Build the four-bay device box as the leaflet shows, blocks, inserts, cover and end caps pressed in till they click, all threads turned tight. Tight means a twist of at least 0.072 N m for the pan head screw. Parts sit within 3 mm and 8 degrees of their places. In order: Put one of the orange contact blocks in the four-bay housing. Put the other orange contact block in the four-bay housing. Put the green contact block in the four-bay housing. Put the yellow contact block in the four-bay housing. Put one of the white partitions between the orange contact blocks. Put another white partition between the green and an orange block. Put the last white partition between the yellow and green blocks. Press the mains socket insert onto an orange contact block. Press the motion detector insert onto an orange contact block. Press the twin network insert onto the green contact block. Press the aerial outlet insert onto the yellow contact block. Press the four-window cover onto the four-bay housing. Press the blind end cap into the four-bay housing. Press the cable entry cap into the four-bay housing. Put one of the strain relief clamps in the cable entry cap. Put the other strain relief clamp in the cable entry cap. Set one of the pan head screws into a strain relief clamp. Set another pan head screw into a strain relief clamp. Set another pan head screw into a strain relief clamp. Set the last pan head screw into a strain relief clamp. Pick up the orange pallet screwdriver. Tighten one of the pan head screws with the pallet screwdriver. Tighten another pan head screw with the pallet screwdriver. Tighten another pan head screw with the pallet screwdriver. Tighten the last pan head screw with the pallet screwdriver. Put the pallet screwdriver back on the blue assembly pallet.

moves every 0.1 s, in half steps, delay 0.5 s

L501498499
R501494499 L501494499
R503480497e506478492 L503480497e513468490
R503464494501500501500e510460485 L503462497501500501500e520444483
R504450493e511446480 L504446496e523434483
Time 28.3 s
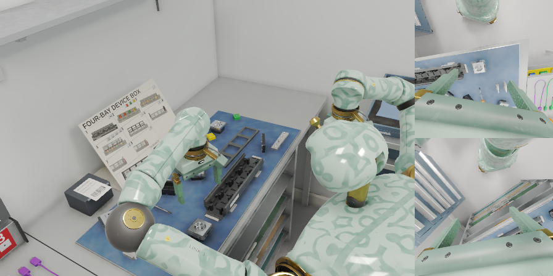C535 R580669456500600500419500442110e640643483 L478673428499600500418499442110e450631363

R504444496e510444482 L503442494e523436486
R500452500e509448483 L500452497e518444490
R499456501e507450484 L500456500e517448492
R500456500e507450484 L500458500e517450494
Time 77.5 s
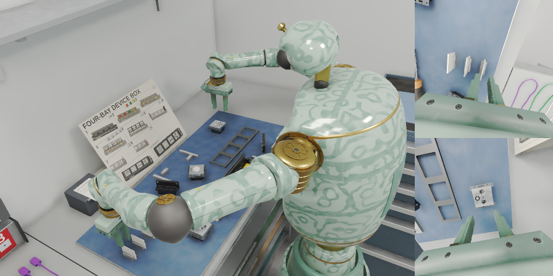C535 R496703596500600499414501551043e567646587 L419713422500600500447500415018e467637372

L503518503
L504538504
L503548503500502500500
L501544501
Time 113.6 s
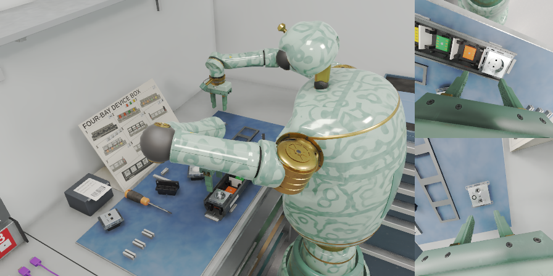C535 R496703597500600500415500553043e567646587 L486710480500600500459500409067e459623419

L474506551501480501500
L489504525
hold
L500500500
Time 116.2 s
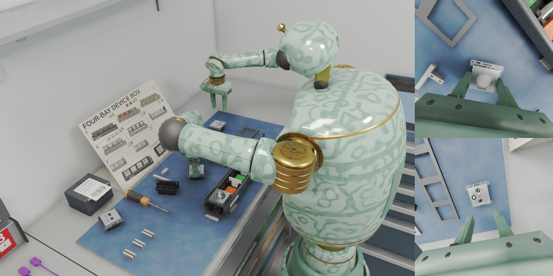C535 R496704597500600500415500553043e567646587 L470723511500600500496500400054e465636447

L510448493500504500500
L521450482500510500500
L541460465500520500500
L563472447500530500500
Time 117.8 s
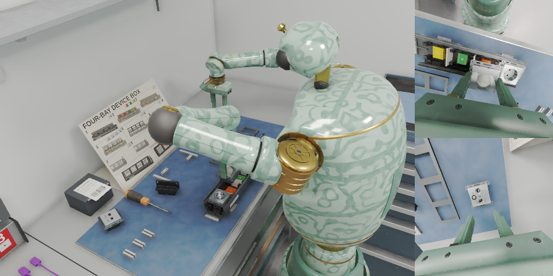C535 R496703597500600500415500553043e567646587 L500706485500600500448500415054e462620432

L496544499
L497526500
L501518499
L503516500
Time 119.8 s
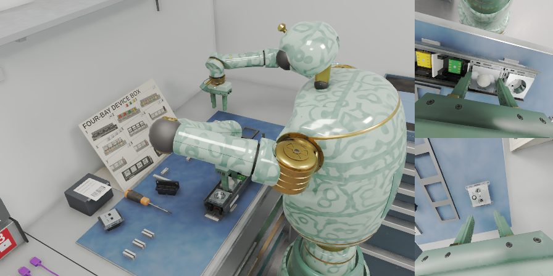C535 R496704597500600500415500553043e567646587 L501719484500600500446500416054e461629435

hold
L501496499
hold
L501498499
L501488499
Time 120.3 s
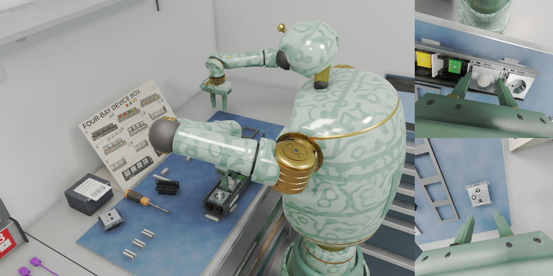C535 R496703597500600500415500553043e567646587 L501718484500600500446500416054e461628435

L501480499
L500482500
L499488499500498500500
L479482493500492500500
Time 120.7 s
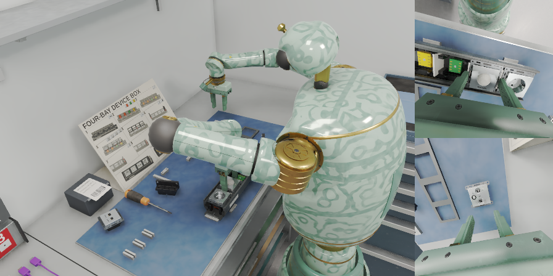C535 R496703597500600500415500553043e567646587 L501718484500600500446500416067e461628435

L455470486500486500500
L420472475500474500500
L390480468500464500500
L376490462500460500500
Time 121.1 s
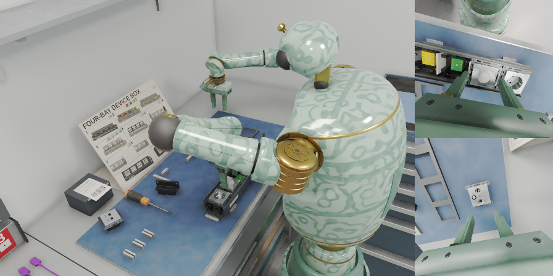C535 R496703597500600500415500553043e567646587 L501715484500600500446500416067e461626434

L374496464500460500500
L377500464500458500500
L376498465500458500500
L376498462500460500500
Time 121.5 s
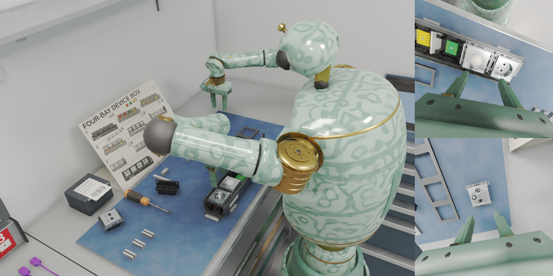C535 R496703597500600500415500553043e567646587 L488710481500600500459500409067e460622426

L377498464499460501500
L376500465500458503500
L376500465500460503500
L376502465501460501500
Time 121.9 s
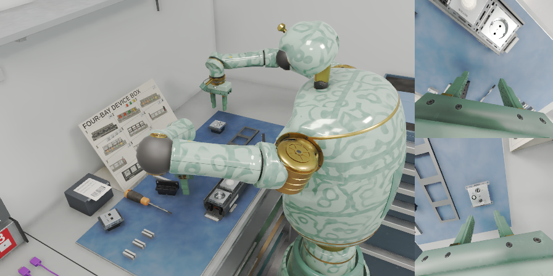C535 R496704597500600500415500553043e567646587 L462709474501600500488500401067e458624409

L377502467500460500500
L381506468500460500500
L387508471500462503500
L415508477500472503500e494542545
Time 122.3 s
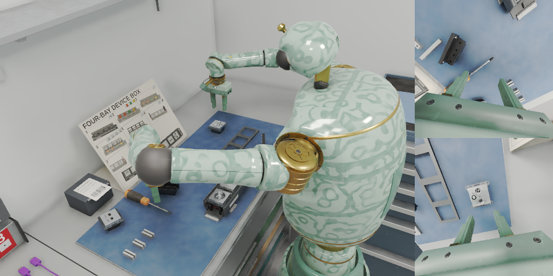C535 R496704597500600500415500553043e567646587 L436709466500600500518500402067e458626403

L442506484500482503500e497538537
L472504494500490503500
hold
hold
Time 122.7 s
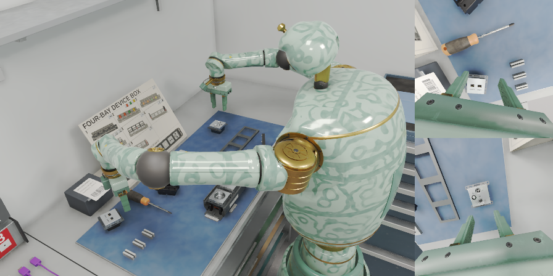C535 R496704597500600500415500553043e567646587 L410710459501600500545499411067e457632407

hold
L500518500500502500500
L500538500500504500500
L499548501
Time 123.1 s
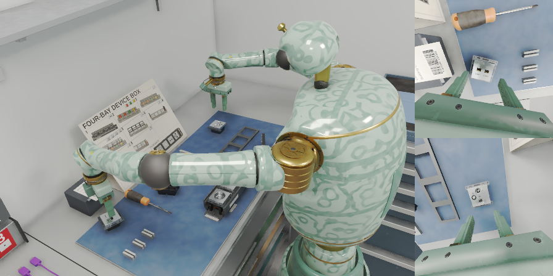C535 R496704597500600500415500553043e567646587 L399711456500600500556500417067e456639415

L499544501
L503534500
L501524499
hold
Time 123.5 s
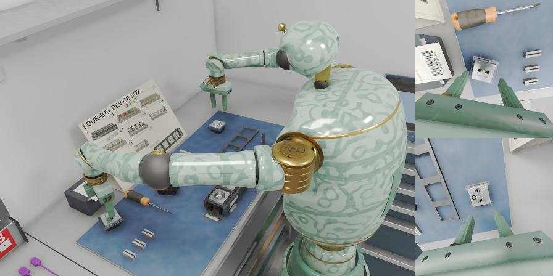C535 R496703597500600500415500553043e567646587 L399713456500600500556500417067e456640415

hold
hold
hold
L503500500500500500460
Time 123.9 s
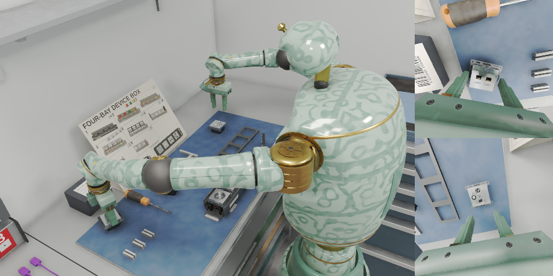C535 R496704597500600500415500553043e567646587 L399723456500600500554500416067e457646418

L503500500500500500460
L500498500500500500460
L500498500500500500490
L501492499500500500490
L501478499500500500490
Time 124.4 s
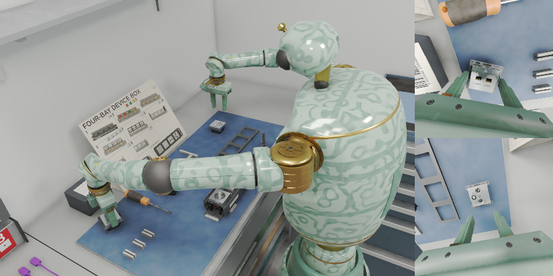C535 R496704597500600500415500553043e567646587 L399723456500600500554500416067e457647418

L501462499
L501452499
L501446499
L501446501
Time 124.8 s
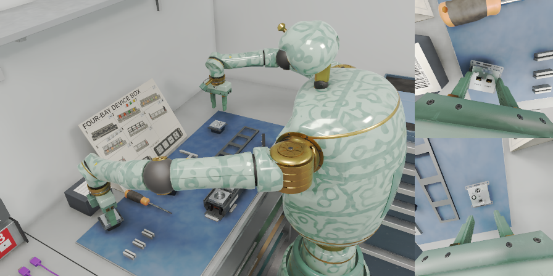C535 R496704597500600500415500553043e567646587 L399723456500600500554500416054e457647418

L513448504500502500500e500462486
L530450510500508500500
L556456520500516500500
L585470532500526500500
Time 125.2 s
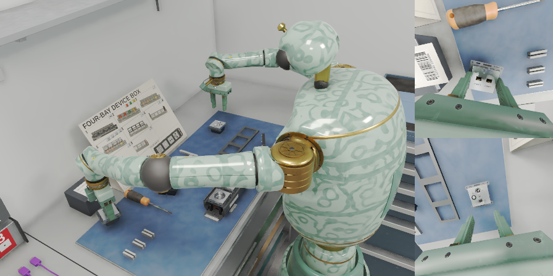C535 R496704597500600500415500553043e567646587 L399716456500600500555500416054e456643416

L604484540499532499500
L611494542500532497500
L613498543500532497500
L611500542499532499500
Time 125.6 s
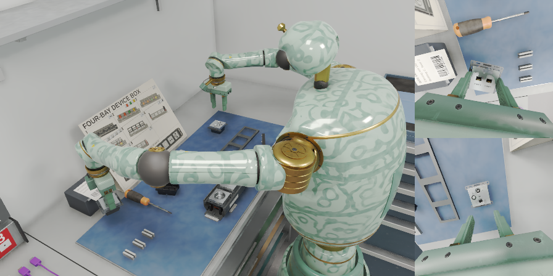C535 R496704597500600500415500553043e567646587 L403705458499600500551500414054e456635412

L610500543499532499500e503480511
L611500545501532499500
L611500545501532499500
L613500543500534500500
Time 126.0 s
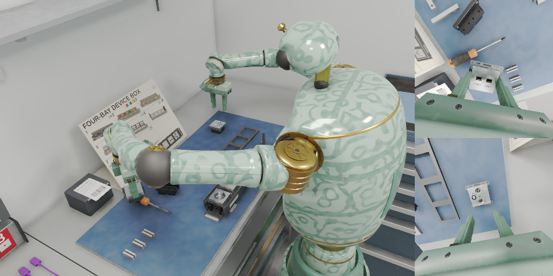C535 R496704597500600500415500553043e567646587 L424702466499600500531500405054e457629405

L611500545499534499500
L611500545499532499500
L613500543501532499500
L613500543501532499500
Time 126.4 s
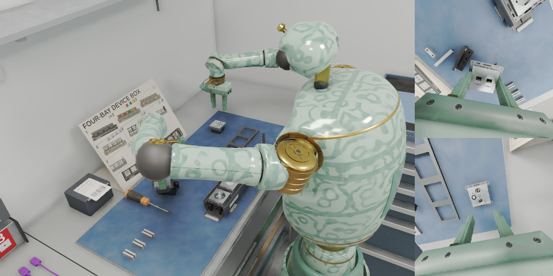C535 R496704597500600500415500553043e567646587 L444702474499600500512500401054e458625406

L611502542500532500500
L611506545500532500500
L609510545501532499500
L607514540501532499500
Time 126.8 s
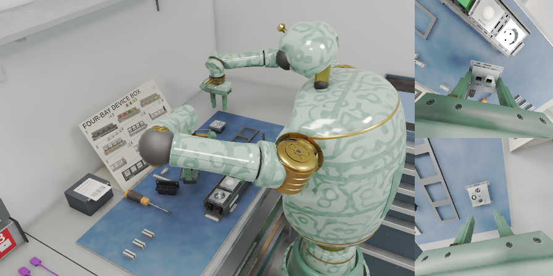C535 R496704597500600500415500553043e567646587 L470702484500600500485500401054e458623416

L592514533501526499500
L566512525500518500500
L538508516500510500500
L517504506
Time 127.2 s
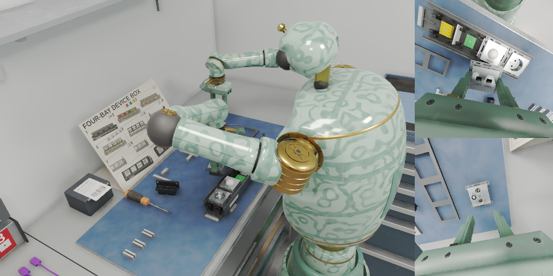C535 R496704597500600500415500553043e567646587 L493703493499600500462500407054e461621432

L503500500501502499500
hold
hold
L497524500
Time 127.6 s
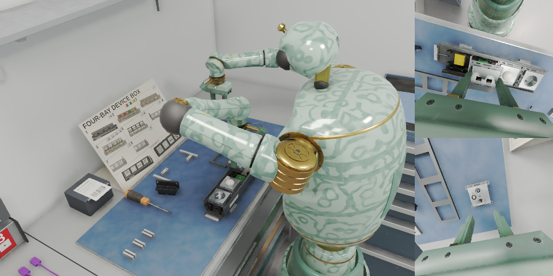C535 R496704597500600500415500553043e567646587 L510706499500600500447500415054e467623447

L496546501499498501500
L497544500
L497526500
L501518499
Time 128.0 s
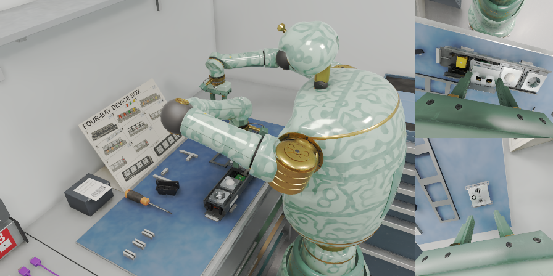C535 R496704597500600500415500553043e567646587 L511707500500600501446501416054e468623449

L501516499
L500516500e496520499
L499516499
L499516499
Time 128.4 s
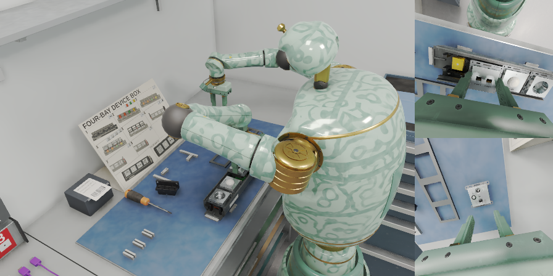C535 R496704597500600500415500553043e567646587 L510714500500600500447500415054e468628450

L497516500
L497520500
L497526500
hold
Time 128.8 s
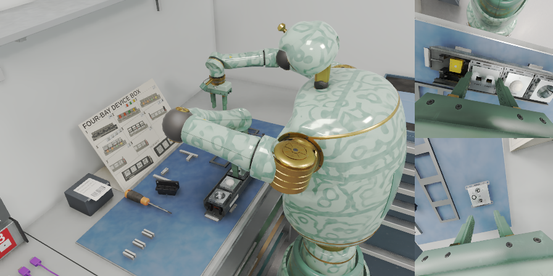C535 R496703597500600500415500553043e567646587 L511718500500600500446500416054e467631451

hold
L497516500
L497508500
L499500499
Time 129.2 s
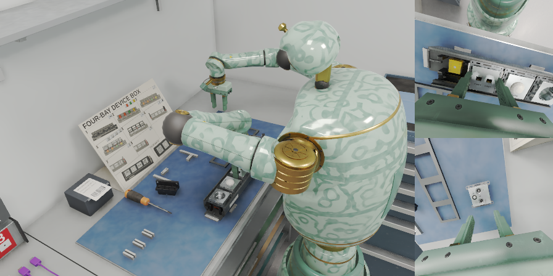C535 R496703597500600500415500553043e567646587 L511719500501600501447501415054e467633451

L499494499
hold
L500492500
hold
hold
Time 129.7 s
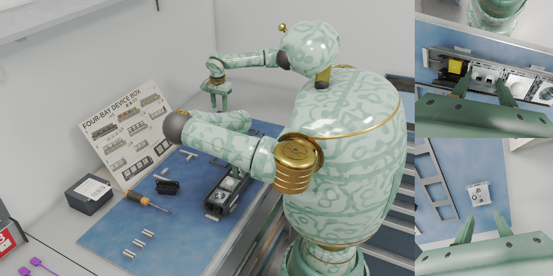C535 R496704597500600500415500553043e567646587 L511719500500600500447501415054e467633451

hold
R489530469500500500523 L500496497499500501513
R481556443 L500494497
R485546453 L500486497
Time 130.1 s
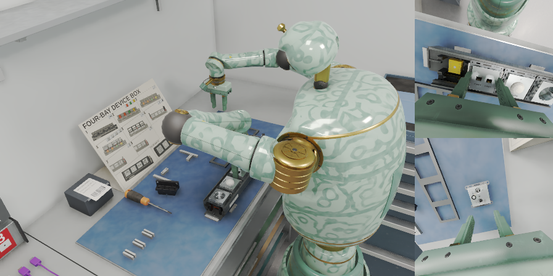C535 R496704597500600500415500553043e567646587 L510719500500600501447501415054e467633451

R494516483 L501478499
L503482500
L500486497
L486466483
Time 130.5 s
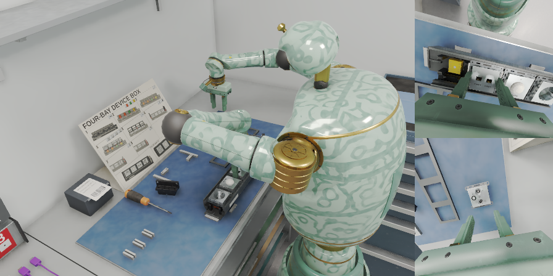C535 R495706595500600500415500553052e566647587 L510718500500600501447501415062e467632450

L472440463
L452442435
L434462410
L426484399
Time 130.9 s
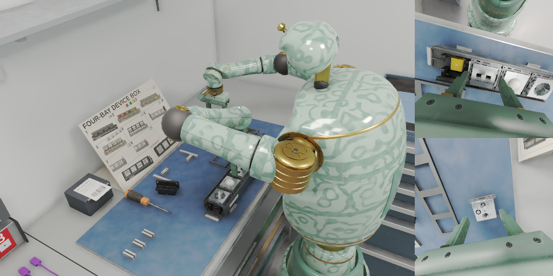C535 R493712590500600500415500553066e564651585 L510715500500600500447500415067e467630450

L424496398
L426500399
L426500399
L424502398
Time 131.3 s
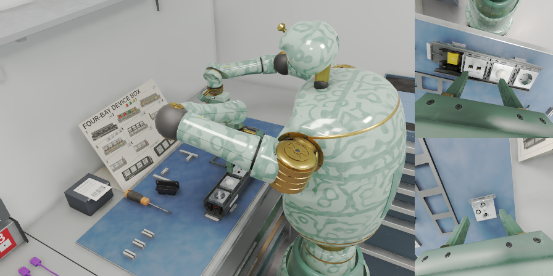C535 R493712590500600500415500553066e565651585 L505705493500600501447500415067e464622440

L424502398
L427500398
L431500405
L447502426
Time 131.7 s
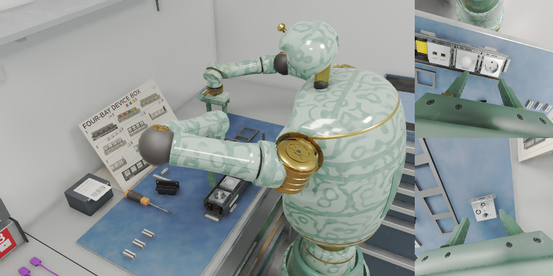C535 R493712590500600500415500553066e565651585 L489703472500600501447501415067e459622412

L465502450497502500500
L482500473
hold
hold
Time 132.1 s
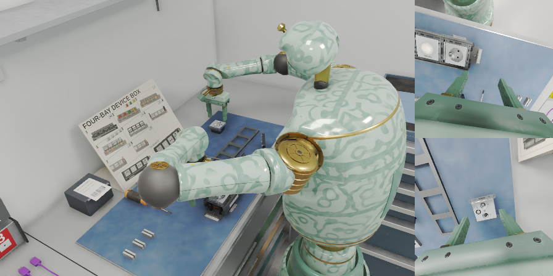C535 R493712590500600500415500553066e565651585 L474703452500600501447501415067e463627383

hold
R499528499
R499554499
R499550499
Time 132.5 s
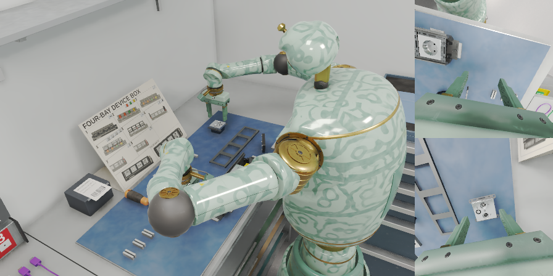C535 R493712590500600500415500553066e565651585 L465703441500600500446501416067e469631370

R500526500
R501510499
hold
hold
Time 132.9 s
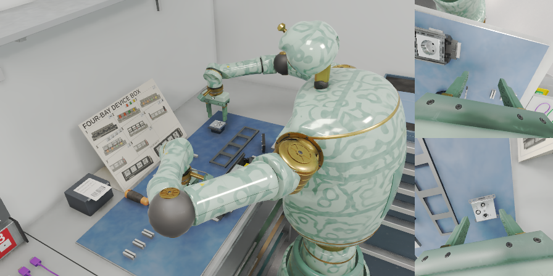C535 R492713590500600500415500553066e564652585 L465703440500600500446500416067e469631370

R500500500500500500460
R500498500500500500460
R501498499500500500460
R500498500500500500490
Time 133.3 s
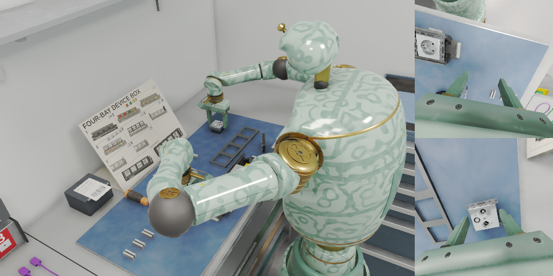C535 R492721589500600500415500553066e564655584 L465703440500600500446500416067e469631370

R500496500500500500490
R500484500500500500490
R500470500
R501446499
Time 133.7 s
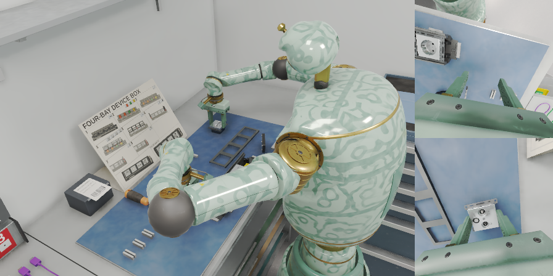C535 R492721590500600500415500553054e563655584 L465703440500600500446500416067e469631370

R503430494500502500500e507472507
R507430479500512500500
R517446455500528500500
R532464421499548501500
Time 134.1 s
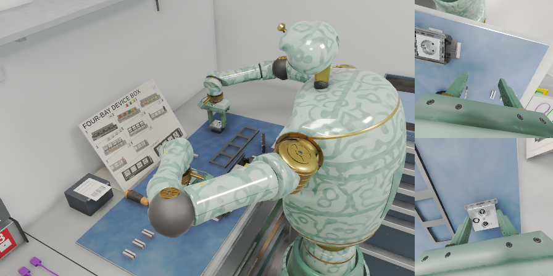C535 R492720590500600500415500553054e563655584 L465703440500600500446500416067e469631370

R542478394499564501500
R548490380497572500500
R549496376499576499500
R550498374499576499500
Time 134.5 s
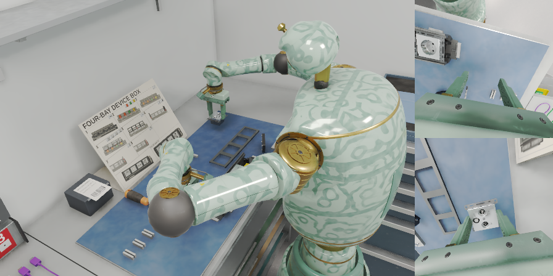C535 R493707588500600500417500556054e565649586 L465703440500600500446500416067e469631370

R549500376497576500500
R549502373497576500500
R549504376499576499500
R549508376500574500500e456536470
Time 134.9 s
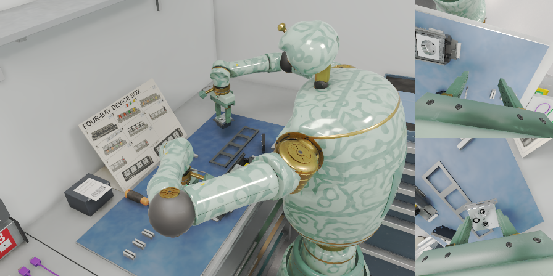C535 R501702568499600500447499585054e570650588 L465703440500600500446500416067e469631370

R545510386499568501500e452524469
R536508411497552500500e458512474
R524506442499536499500e469506480
R513502470499520499500e483502489
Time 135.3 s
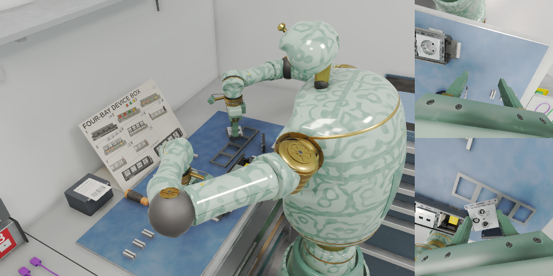C535 R511702543500600500499500600054e568657586 L465703440500600500446500416067e469631370

R504500490
hold
hold
R499524501
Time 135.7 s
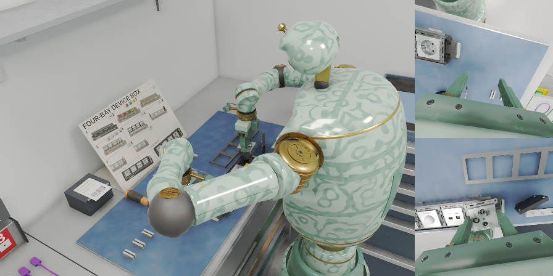C535 R520704520499600501545500589054e559662580 L465703440500600500446500416067e469631370

R496548501500500497500
R496546501
R499528501e506508500
R500516500e503498503
